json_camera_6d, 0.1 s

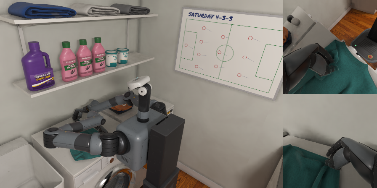R -566 221 1680, -45 89 5, -76 -41 50, 11, tips 17 32 124, 25 60 125, 6 60 124, -14 61 121. L -304 346 1437, -30 93 21, -66 -5 -75, 11, tips 17 -32 123, 25 -60 125, 6 -59 124, -14 -60 121. Base. Camera 1013, 6 -89 -45
{"right": {"position": [-0.566, 0.221, 1.680], "rotation": [-0.467, -0.186, -0.864, -0.761, -0.413, 0.500], "gripper": 0.011, "thumb": [0.017, 0.032, 0.124], "index": [0.025, 0.060, 0.125], "middle": [0.006, 0.060, 0.124], "ring": [-0.014, 0.061, 0.121]}, "left": {"position": [-0.304, 0.346, 1.437], "rotation": [0.686, 0.367, -0.628, -0.661, -0.045, -0.749], "gripper": 0.011, "thumb": [0.017, -0.032, 0.123], "index": [0.025, -0.060, 0.125], "middle": [0.006, -0.059, 0.124], "ring": [-0.014, -0.060, 0.121]}, "base": [0.000, 0.000, 0.000]}

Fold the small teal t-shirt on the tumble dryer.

{"right": {"position": [-0.566, 0.222, 1.680], "rotation": [-0.467, -0.186, -0.864, -0.761, -0.413, 0.500], "gripper": 0.014, "thumb": [0.017, 0.031, 0.123], "index": [0.025, 0.063, 0.125], "middle": [0.006, 0.062, 0.125], "ring": [-0.014, 0.062, 0.121]}, "left": {"position": [-0.304, 0.346, 1.437], "rotation": [0.686, 0.367, -0.628, -0.661, -0.045, -0.749], "gripper": 0.014, "thumb": [0.017, -0.031, 0.123], "index": [0.025, -0.062, 0.125], "middle": [0.006, -0.062, 0.125], "ring": [-0.014, -0.063, 0.121]}, "base": [0.000, 0.000, 0.000]}
